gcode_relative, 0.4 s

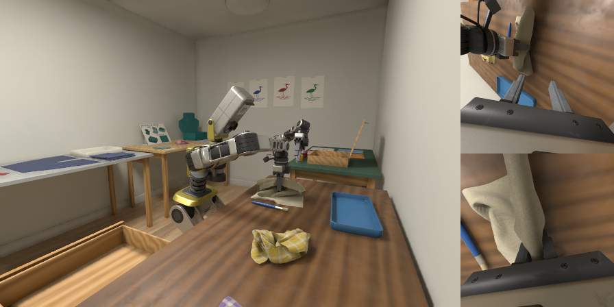R 386 7 844, 0 0 -100, 1 100 0, 19. L 428 188 974, 0 -62 -79, 1 79 -62, 50. Base. Camera 669 -1086 1203, -45 88 -17, 89 46 0

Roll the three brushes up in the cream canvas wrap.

T1 G91 G1 X0.5 Y19.0 Z-16.8 A-9.3 B0.0 C-0.1 S15.3
T2 G91 G1 X0.6 Y18.8 Z-6.6 A5.6 B0.0 C0.0 S49.6
